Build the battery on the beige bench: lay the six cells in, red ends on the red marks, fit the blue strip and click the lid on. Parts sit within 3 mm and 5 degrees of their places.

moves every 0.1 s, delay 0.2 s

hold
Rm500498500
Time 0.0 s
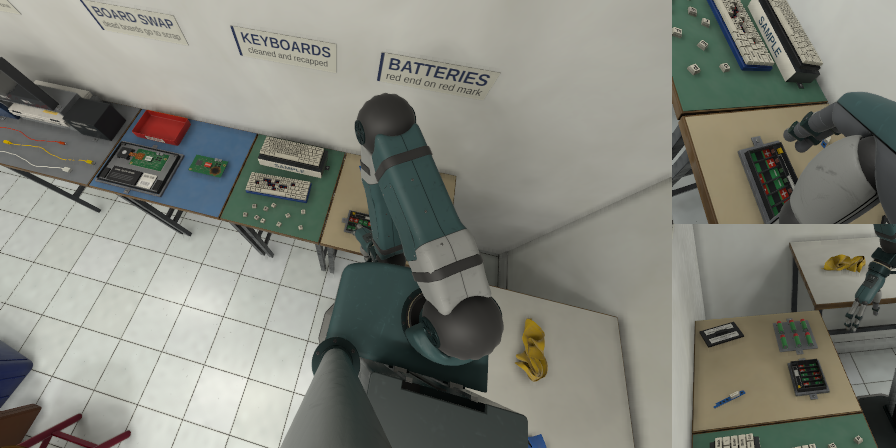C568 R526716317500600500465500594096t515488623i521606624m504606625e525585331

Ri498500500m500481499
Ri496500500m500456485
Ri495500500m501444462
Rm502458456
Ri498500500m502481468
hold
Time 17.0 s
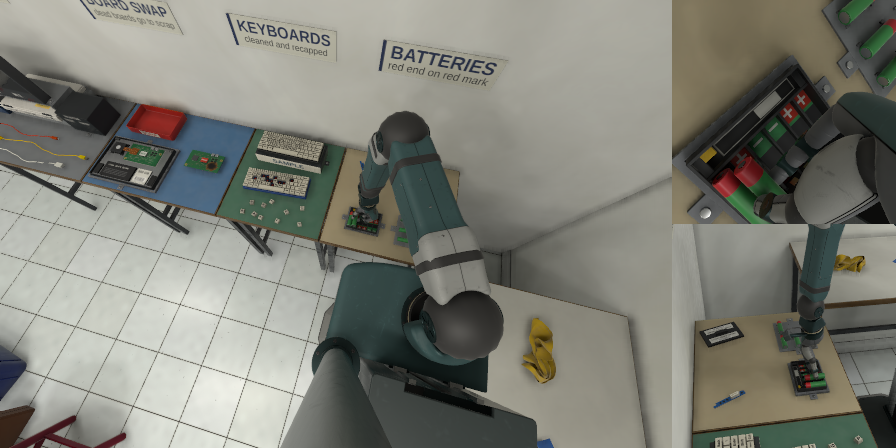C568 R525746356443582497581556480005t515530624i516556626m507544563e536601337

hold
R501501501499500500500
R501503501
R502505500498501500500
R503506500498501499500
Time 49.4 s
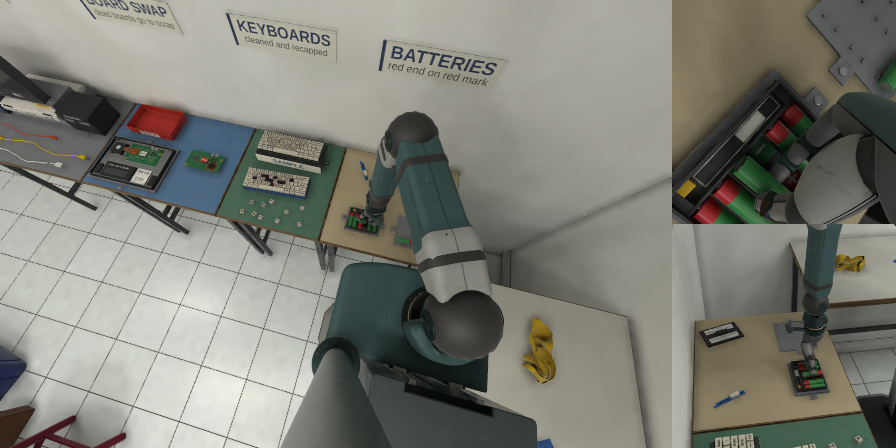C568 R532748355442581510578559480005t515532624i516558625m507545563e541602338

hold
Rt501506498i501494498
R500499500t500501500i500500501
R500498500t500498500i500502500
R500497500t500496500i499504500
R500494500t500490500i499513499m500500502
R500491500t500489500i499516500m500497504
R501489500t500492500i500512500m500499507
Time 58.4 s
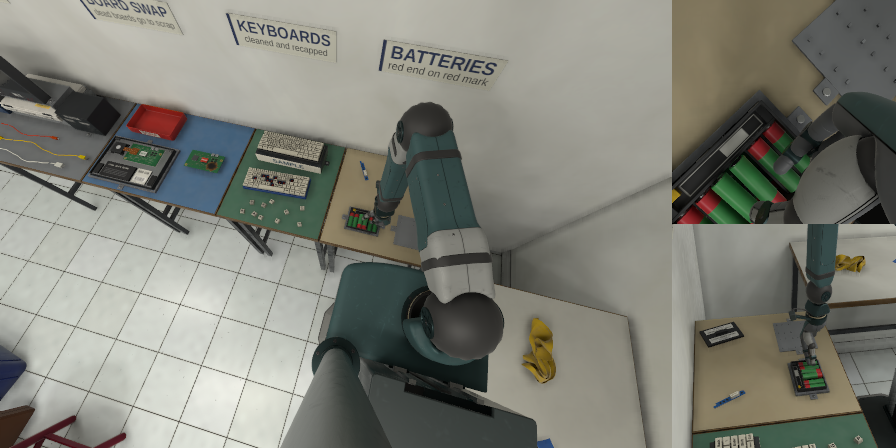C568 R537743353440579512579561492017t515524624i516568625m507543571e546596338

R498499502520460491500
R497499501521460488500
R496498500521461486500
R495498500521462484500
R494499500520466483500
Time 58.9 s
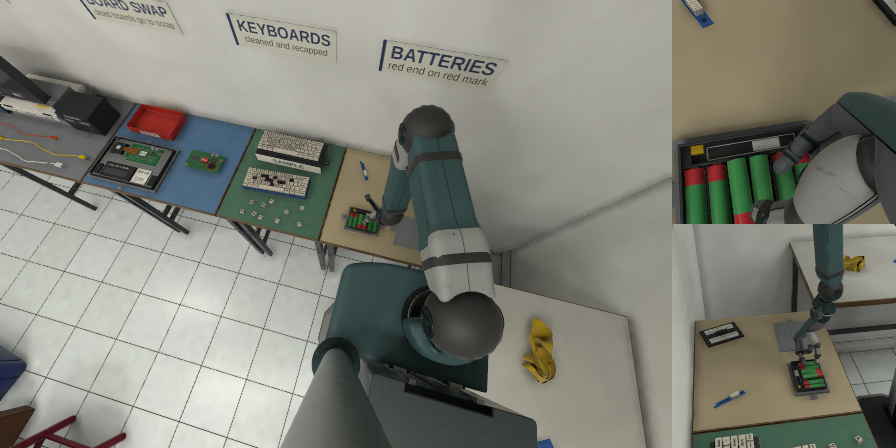C568 R536742353446584499567543561016t515525624i516568625m506543574e547599338

R494499500518471484500
R496499499513481488500
R498500499507490493500
R499501499503496497500
R499500500
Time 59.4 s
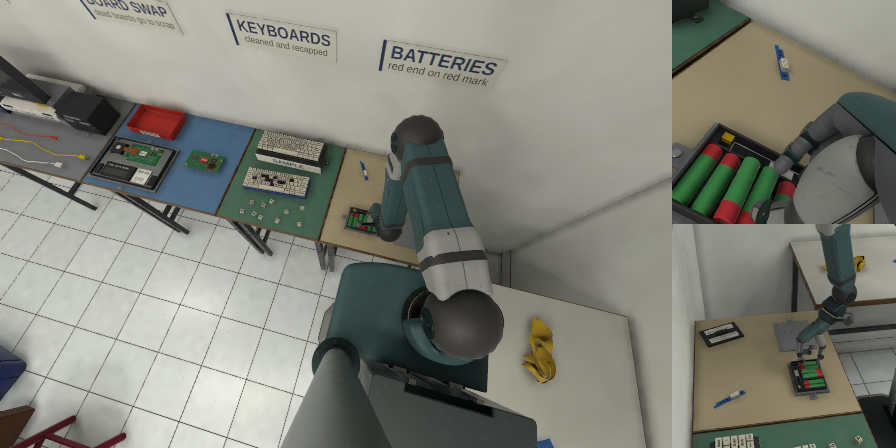C568 R535742354469595504529505595016t515525624i516568625m506543574e545605339

hold
hold
R499504500502502502500
R498508500505503504500
R498510499504503503500
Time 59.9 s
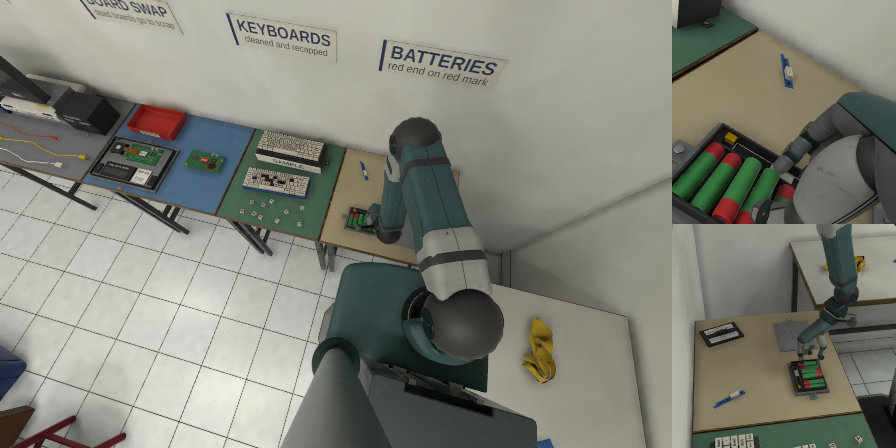C568 R535742354472596507524500597016t515525624i516568625m506543574e544606339

R498510499502501502500
R500511500499500500500
R501512501497498498500
R501514501496497497500i499500500
R501514501496498497500
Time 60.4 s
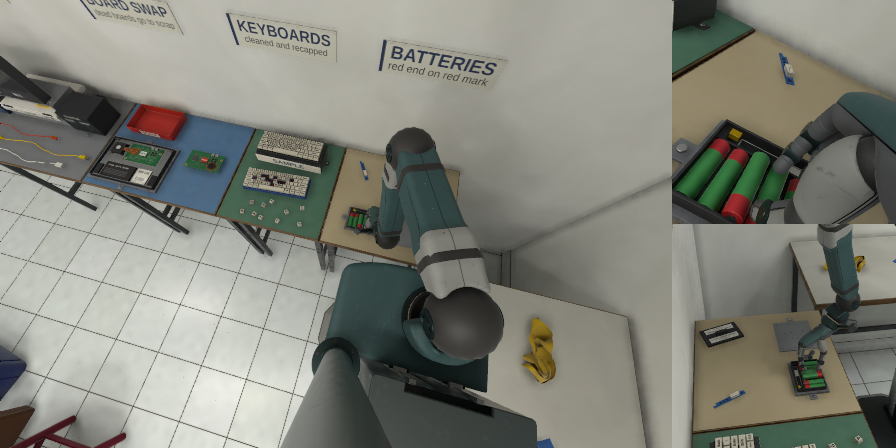C568 R534747354470595511527497596015t515526624i516569625m506543574e543613339

hold
R501508499t498503500i500496500m500500499
R500499499t499507499i501493499m500500497
R497491500499499500500t499509498i501491498
R490489502500498501500t500506499m500500497
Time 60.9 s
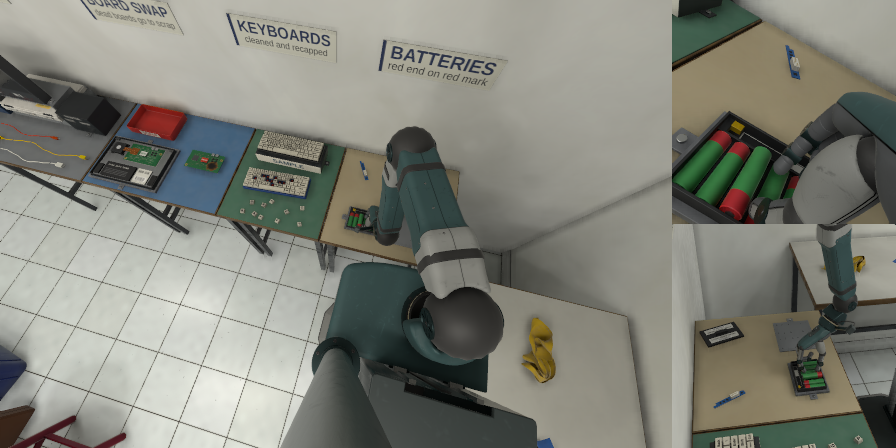C568 R534748355472596507524500597014t517526624i516568625m506543573e544612339

R484494503500498502500t499494501i499506501m500500502
R487502503
R494508502500500501500i499508502
R499512500501501502500m500500502
R501514499501502502500t500497501
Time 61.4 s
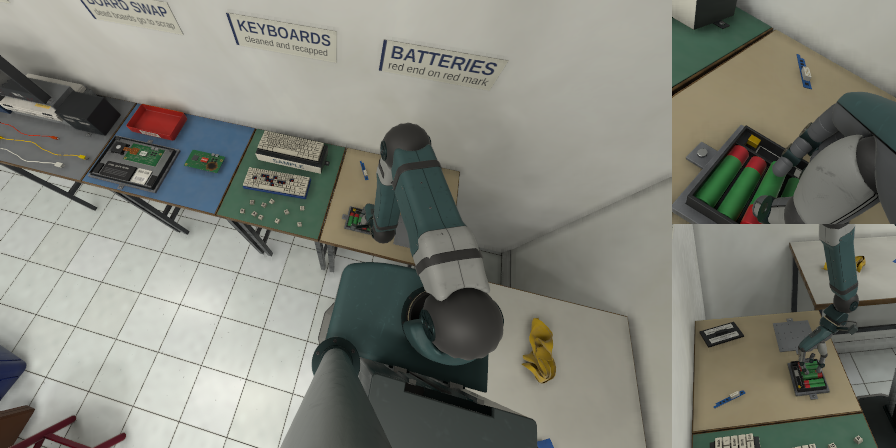C568 R529746355470595506522501598012t515528624i516566625m506543573e540609338

R500514500t500497501i500504501
Rt500496501i499504501
R499505500
R499500500500500500500t500496501i499505501
R499494500t500495501
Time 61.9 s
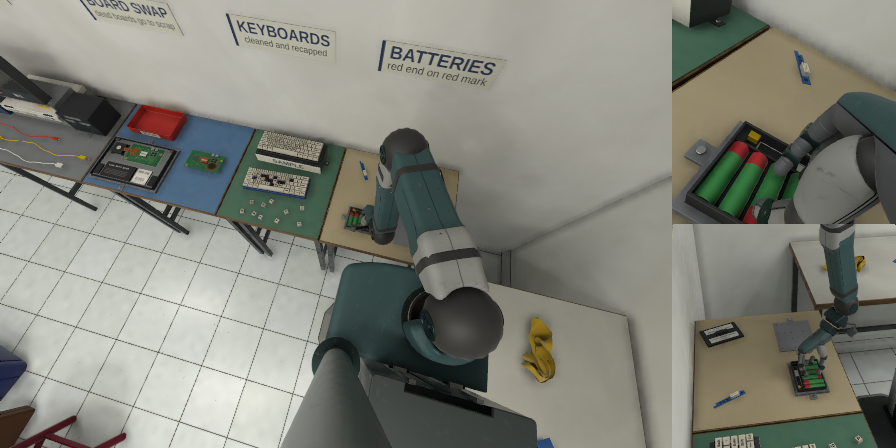C568 R529748356469595507524500597013t515527624i515566625m506543574e540613339

R499489500t501496501i500505501
R500491500t501500500i500501500
Rt500502500i500498500
hold
hold
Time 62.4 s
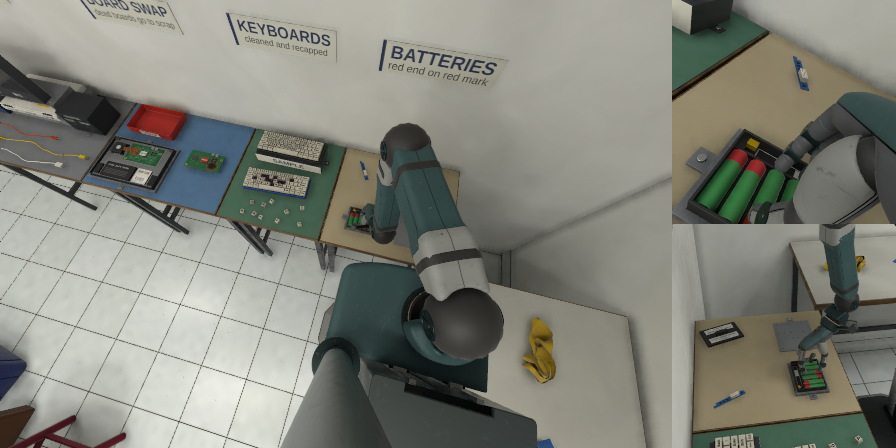C568 R529745355469595507524500597020t515522625i515571626m506543575e540609338

R500497500
R500493500
R500490502
R501490506501499499500
R501493520505497497500
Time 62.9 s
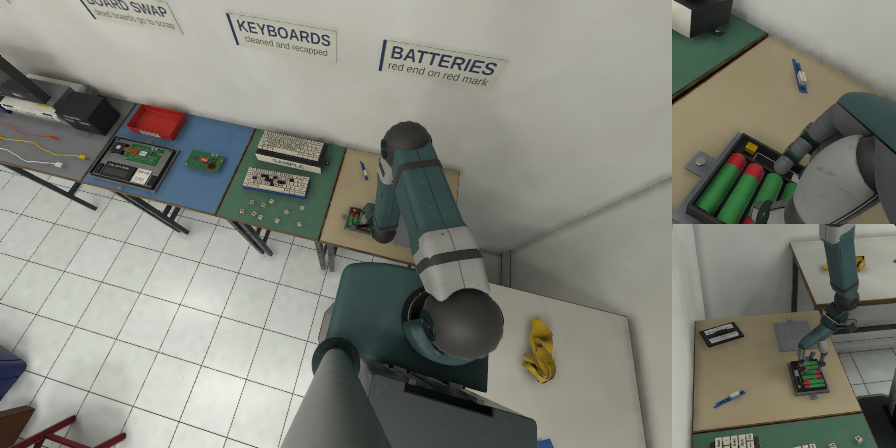C568 R529743355469595508524500597017t515525625i515569626m506543575e540608338

R502496536509494495500
R502498551512493492500
R503499560514492490500
R504500563515492489500
R504501563516492489500
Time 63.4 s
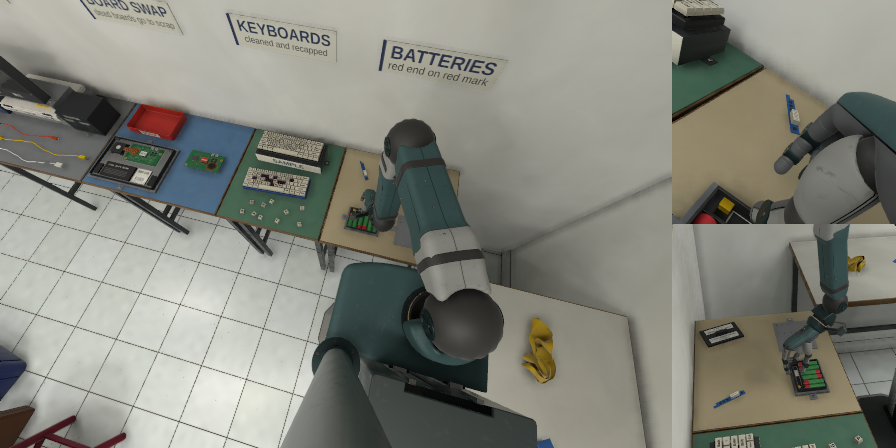C568 R530740373476595518514485598017t515525625i515569626m506543575e542607338

R503502564516493489500
R503503563515493488500
R503506556514494489500
R503508546512496491500
R503508528508498494500
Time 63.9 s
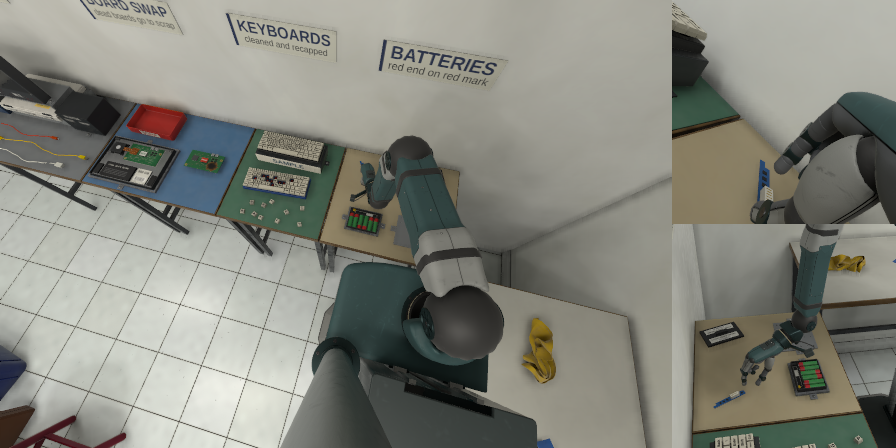C568 R532741407491591541495458591017t515525625i515569626m506543575e544619338

R502505513
R501503504
R500501501501500500500
hold
R500500499
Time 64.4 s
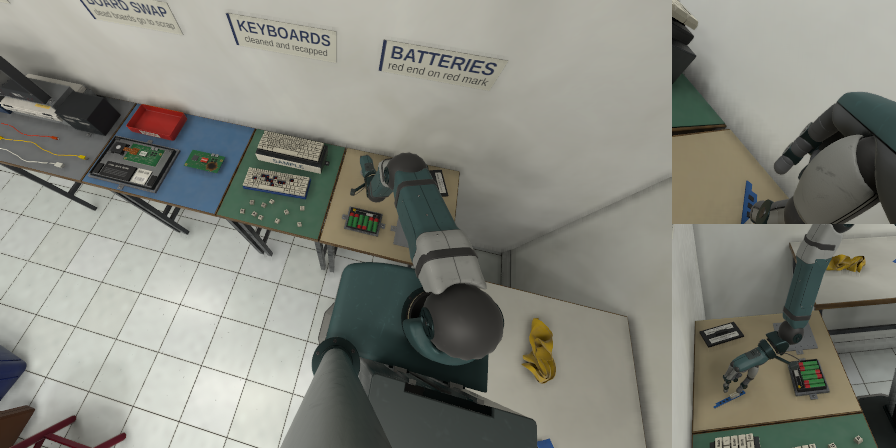C568 R532744418496587549489450586016t515525625i515569626m506543575e545630336

R500501499
R501503499
R501507499
R500510498
R500512498
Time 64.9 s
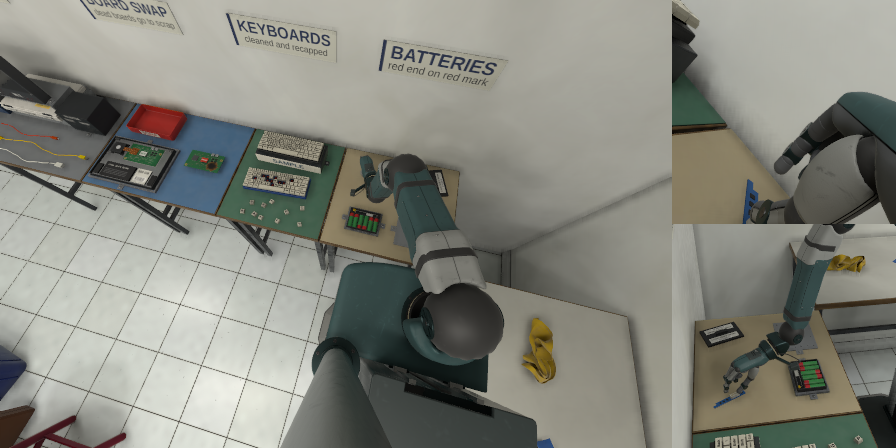C568 R532745418496587550489450586016t515525625i515569626m506543575e545631335

R501510499
R504508500
R511504501502502500500
R518502501504503500500
R522499504505504500500
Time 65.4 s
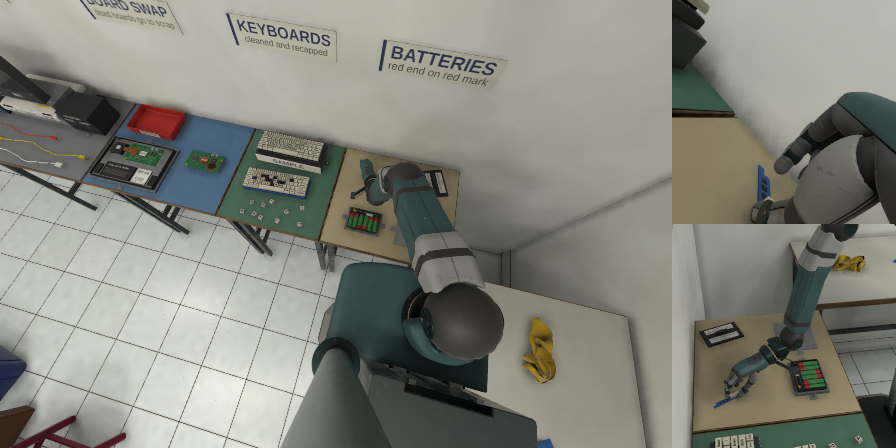C568 R534750418496586550490450586016t515525625i515569626m506543575e546637334

R524499508506504501500
R523500510505504501500
R521500511505504500500
R515500510
R509499506502501500500
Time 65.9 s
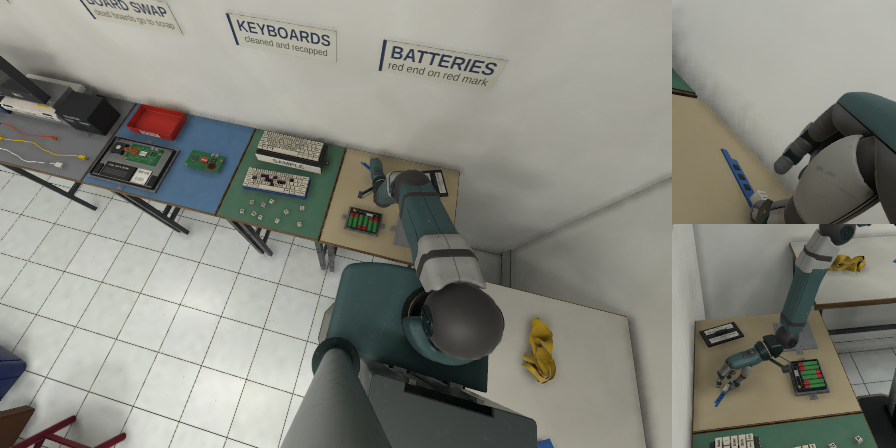C568 R545750421499582558496442582016t515525625i515569626m506543575e551642332

R503499501
R500500498
hold
R500500499
hold
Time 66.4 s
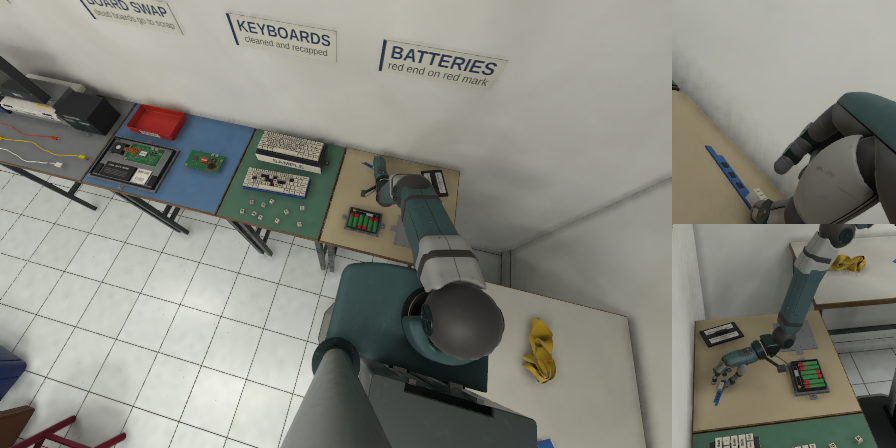C568 R548750423500580560497440580016t515525625i515569626m506543575e553645331

hold
R500494500
R500489500
R500488500499501502500
R501490500497502505500
R504494501492506514500
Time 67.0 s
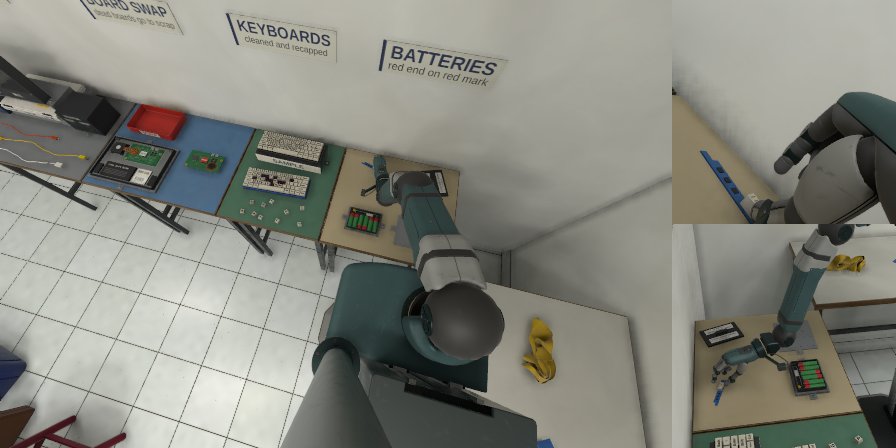C568 R548747423500580560497440580016t515525625i515569626m506543575e553642332

R506499502486511523500
R506501502482515529500
R506502501482517530500
R506504500482519528500
R506507500484519525500
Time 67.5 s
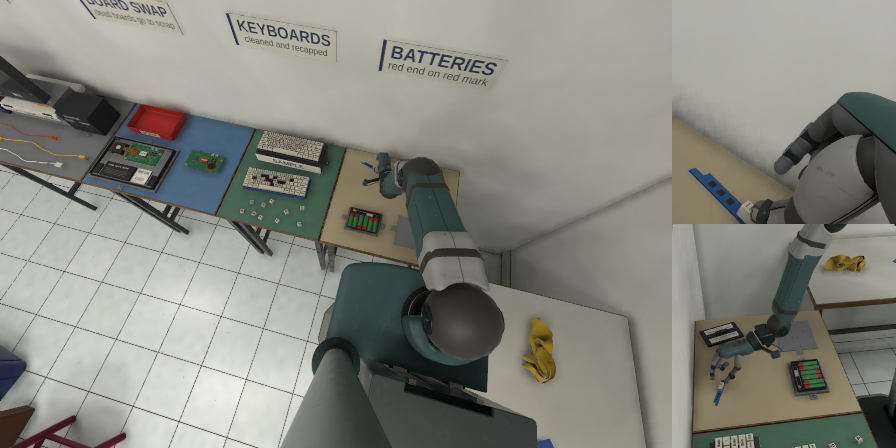C568 R549745423482587546525459588016t515525625i515569626m506543575e555633335

R505510500489514517500
R503514500494507508500
R501513500
R501511499
hold
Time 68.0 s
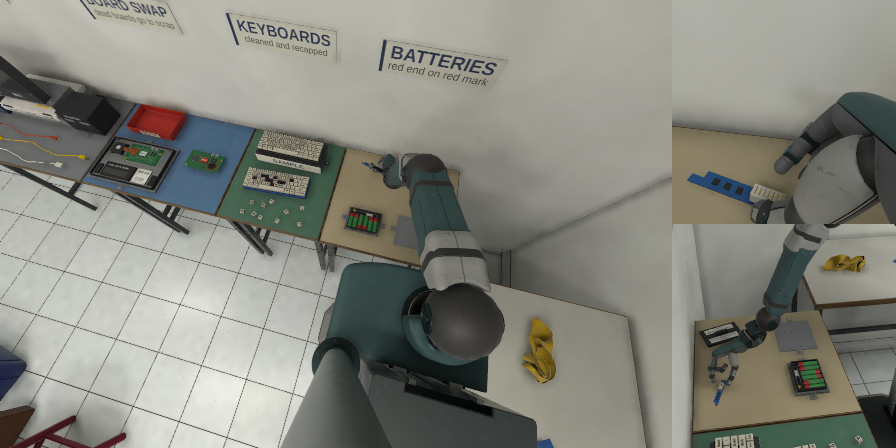C568 R550750423460586533556495582016t515525625i515569626m506543575e556632336

hold
R500501500
hold
Rt500505500i500493500
R501501502499499499500
R501501503498498497500t500506500i501492500
R501502503498497497500t500506499i501494499
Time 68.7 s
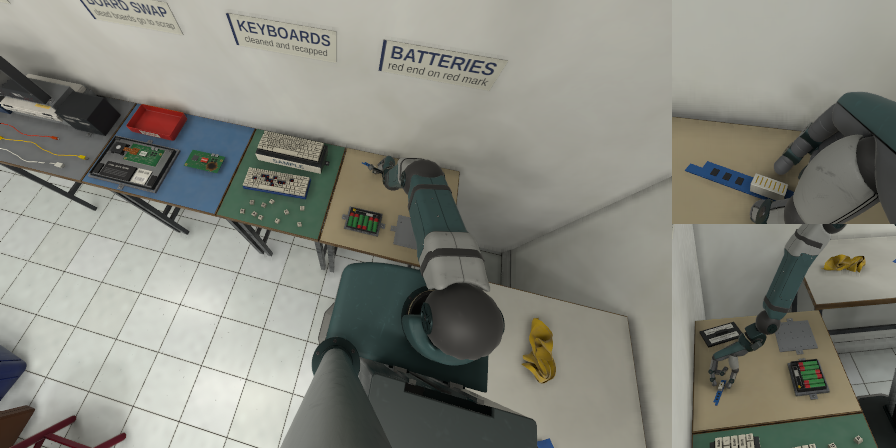C568 R550753422460586532557495582015t515525625i515568626m506543575e556635335

R501502502t499506499
R501502501500499499500t499507499
Ri500499500
Rt499505499i500496499m500500499
R501500501t499510497i501491497m500500497
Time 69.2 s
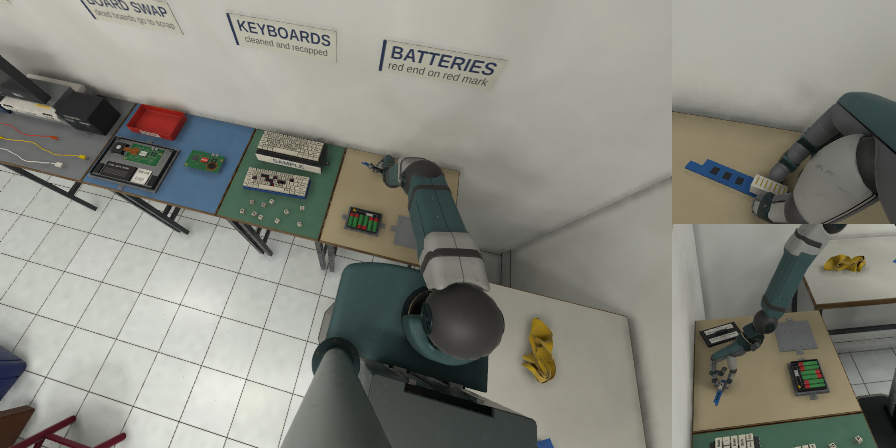C568 R550753423462588529554496584006t516530625i516559625m506543575e556635335

R501495501t500513496i502488496
R501488500t500510497i501491497m500500497
R500478496500499499500t501505499i501495499m500500497
R498472488500498498500t500504499i500496499m500500497
R494472472501496497500i501496499m500500497
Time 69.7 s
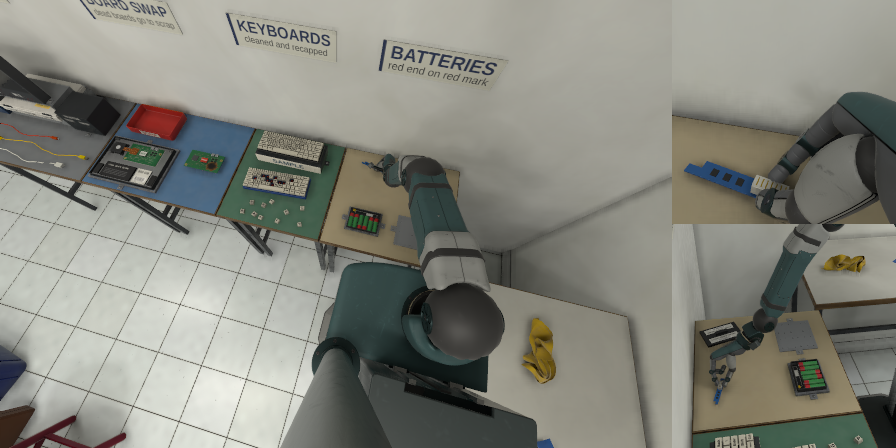C568 R550752423462588529554495584000t516534624i516556625m507543572e556633335

R491477455501495496500m500500497
R488486442501493494500t501505499m500500497
R486495436501492494500i501494498m500500497
R486500434501492494500
R486502434501491494500t501506498m500501498
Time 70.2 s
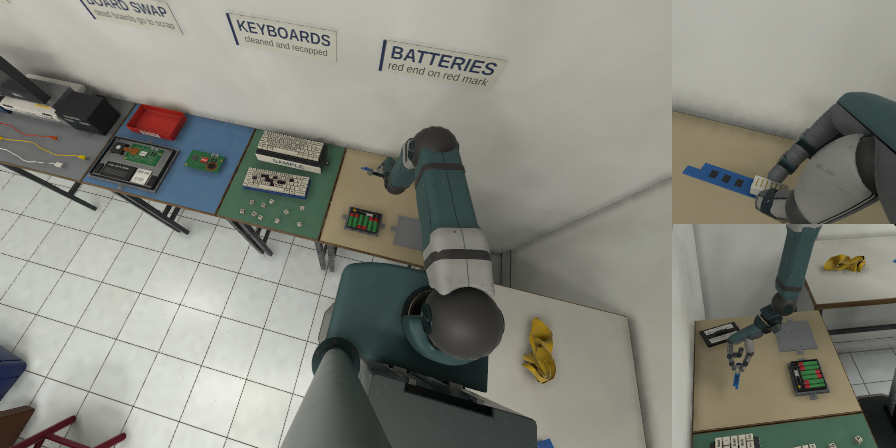C568 R548739409465589529548491587001t516534624i516556625m507544567e555611339

R485505435501491494500i500495499m500501499
R486509438501492495500t500505499i500496499
R489511451501494496500m500500501
R493512468500496498500t501503499
R496511484500498499500t501502499i501497499m500499502
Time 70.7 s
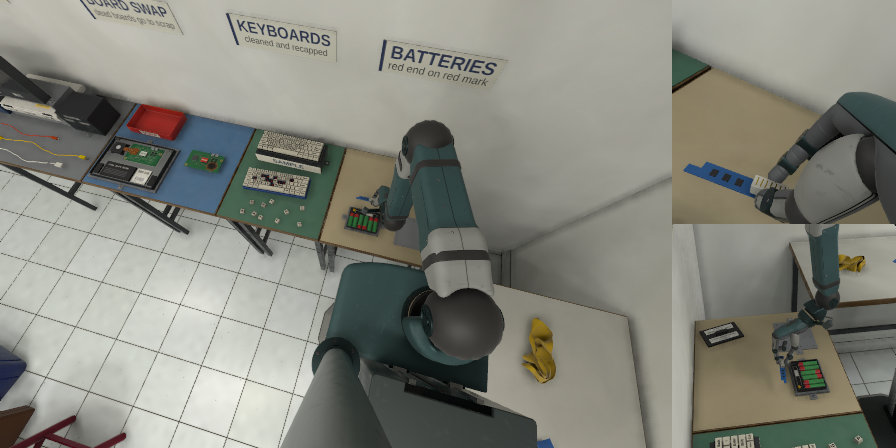C568 R542740372472592526532483593002t516534624i516557625m507545564e551609339

R498508495i500498499m500499503
Rt500502500m500500504
R499501500t500504499i500497499
Rm500500501
hold
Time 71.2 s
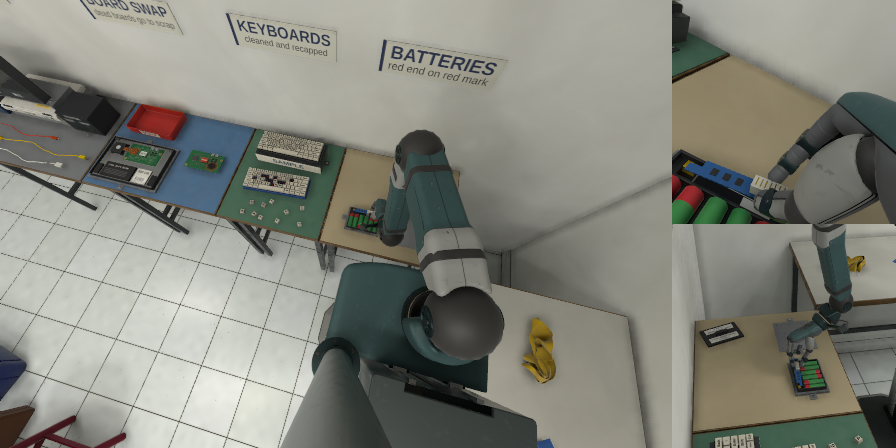C568 R540744363473593526528482594002t517533624i516556625m507543567e549615339

hold
R500500500499499499500
R499500500499497497500
R498499500499497497500
R498499500500497497500
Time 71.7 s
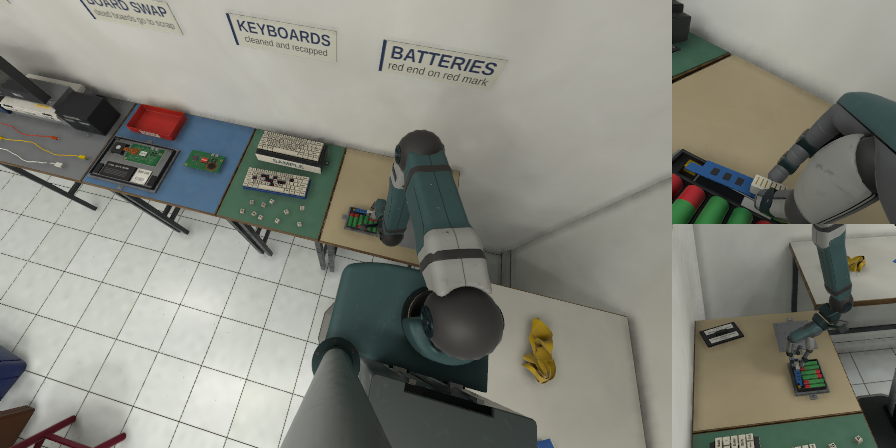C568 R540744363473593525527483595002t517534624i516557625m507544569e549615339

R499499500
hold
hold
R500502500
R500504499501500500500
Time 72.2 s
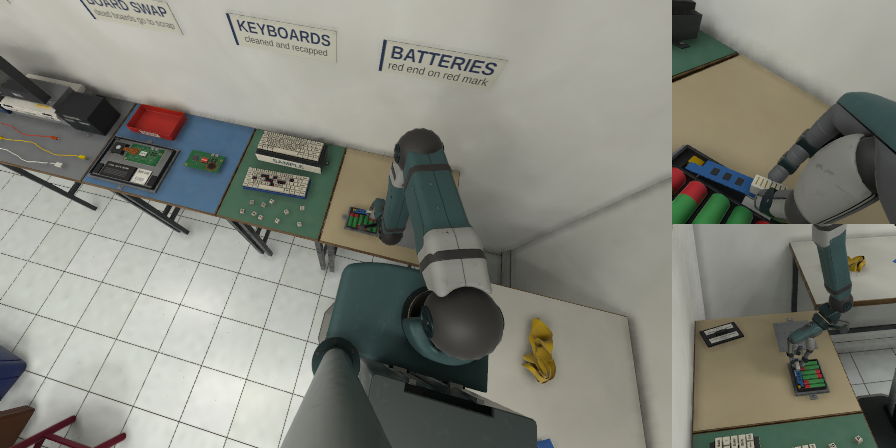C568 R540744363476594523523482596002t517534624i516557625m507544569e548614339

R500506499
R501507500501500500500
R501507500
R501506500
hold
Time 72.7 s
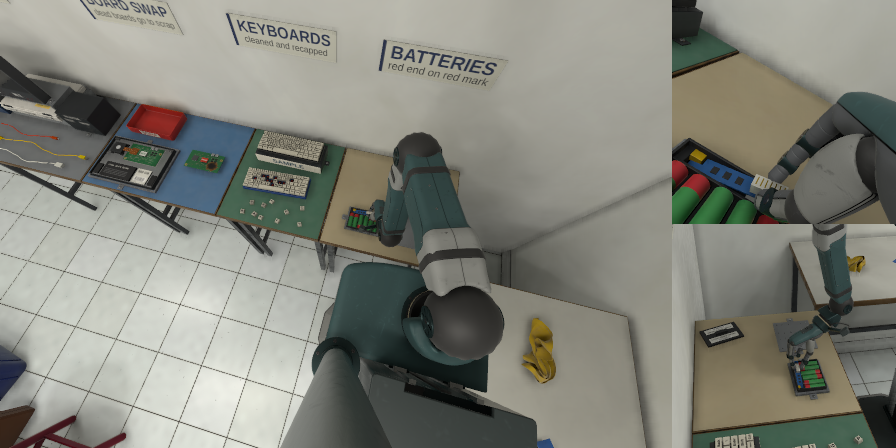C568 R540747363476594525523481595002t517534624i516557625m507544569e548617339

hold
hold
R500501501
R501502502
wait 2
Ri501495499m500500499
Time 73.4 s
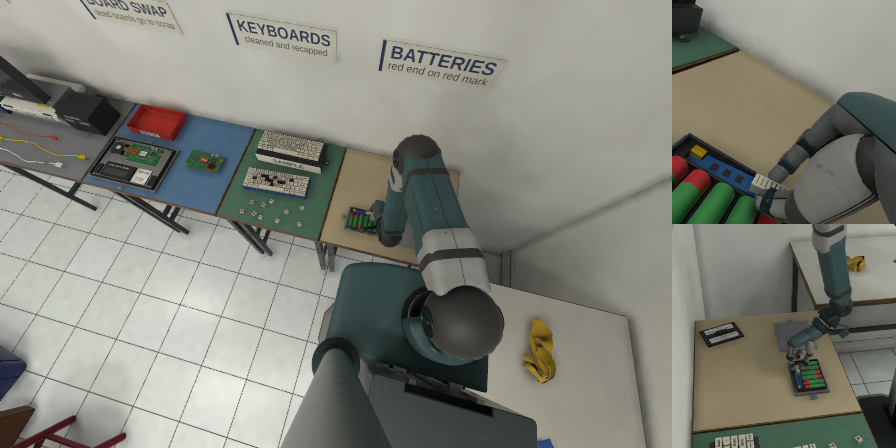C568 R540748364476594525523481595002t517534624i516557625m507544569e548618339

Rt500504499i501494498m500500498
Rt500503499i501495498
Rt500501500i500499500m500500501
Rt500499500i500502500
Rt500497500i499504500
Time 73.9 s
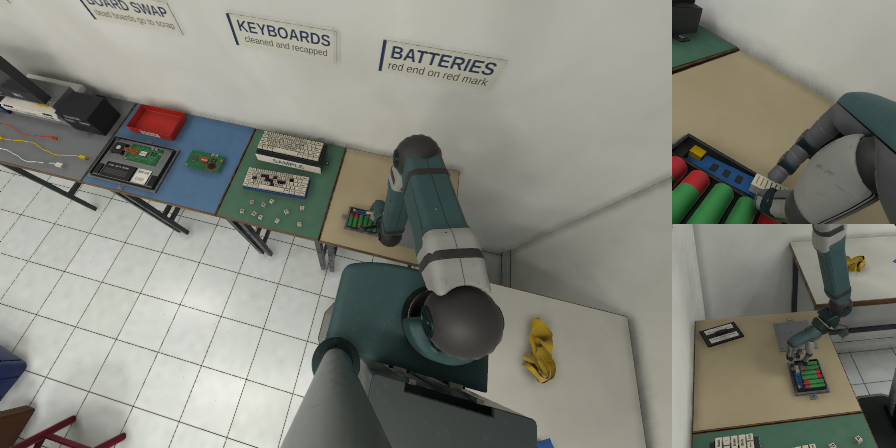C568 R540748364476594525523481595001t517534624i516556625m507544567e548618339

Rt500494500i499505500
Rt499482500i499518499m500500502
R500501500t499479500i500515500
Rt499478501i500511500m499500502
Rt499482500m499500503
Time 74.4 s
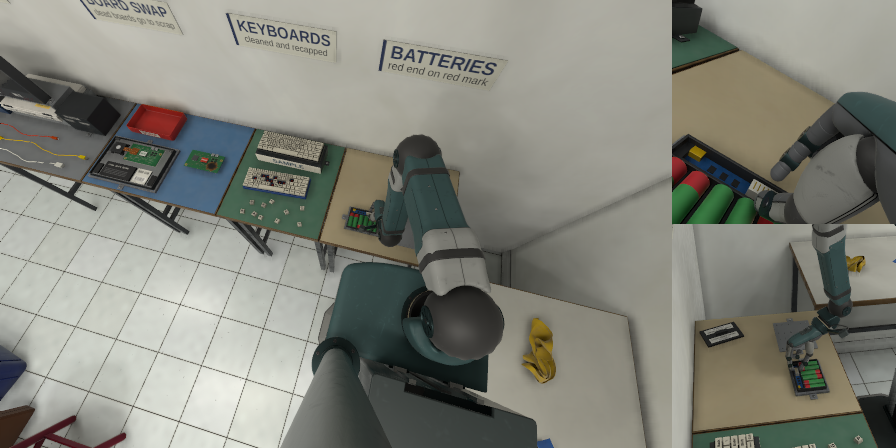C568 R540748364476594525523481595008t516531623i515564625m507544569e548618338

Rt500485501m500500503
Rt500486501
hold
R501503499m500500501
R501500499501500500500
